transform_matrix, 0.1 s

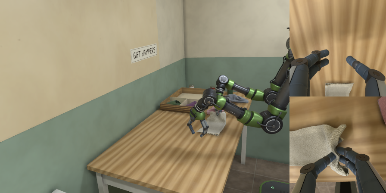R 543 -53 849, 1 9 -100, -9 -99 -10, 1, tips 0 -11 145, 12 6 148, -12 7 148. L 571 372 886, 0 0 -100, 99 -16 0, 39, tips 0 28 145, 12 -28 147, -12 -27 146. Base. Camera 225 1556 1500, 47 -83 -29, -88 -47 -8
right matrix: 0.996 -0.092 0.009 0.543 -0.092 -0.991 0.095 -0.053 0.000 -0.095 -0.995 0.849; gripper: 0.001; thumb: 0.000 -0.011 0.145; index: 0.012 0.006 0.148; middle: -0.012 0.007 0.148
left matrix: 0.159 0.987 -0.002 0.571 0.987 -0.159 0.004 0.372 0.003 -0.003 -1.000 0.886; gripper: 0.039; thumb: 0.000 0.028 0.145; index: 0.012 -0.028 0.147; middle: -0.012 -0.027 0.146
base: 0.000 0.000 0.000

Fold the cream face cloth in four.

right matrix: 0.996 -0.091 0.002 0.544 -0.091 -0.995 -0.037 -0.034 0.005 0.037 -0.999 0.869; gripper: 0.000; thumb: 0.000 0.005 0.138; index: 0.012 -0.010 0.140; middle: -0.012 -0.008 0.140
left matrix: 0.159 0.987 -0.002 0.571 0.987 -0.159 0.003 0.372 0.003 -0.003 -1.000 0.886
